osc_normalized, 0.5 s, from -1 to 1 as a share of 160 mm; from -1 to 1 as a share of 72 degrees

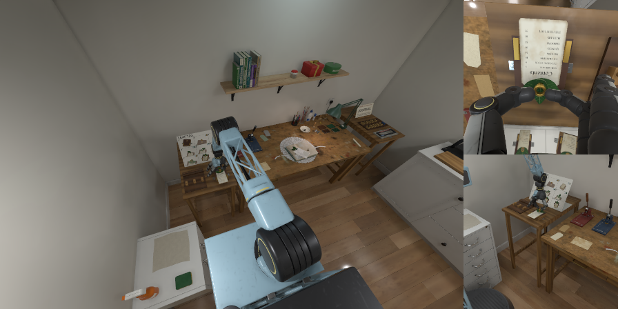R 817 37 913, -1 0 -100, 0 100 0, 16, tips 0 -22 158, 30 110 169, 0 17 160, -30 105 171. Base. Camera 14 179 2044, 63 -20 -75, -30 -95 0

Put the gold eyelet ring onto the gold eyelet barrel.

[-0.012, 0.000, -0.052, 0.000, 0.000, 0.000, 0.99, 0.000, 0.000, 0.000, 0.000, 0.000, 0.000, 0.000, 0.000, 0.000, 0.000, 0.000, 0.000, 0.000, 0.000, 0.000]
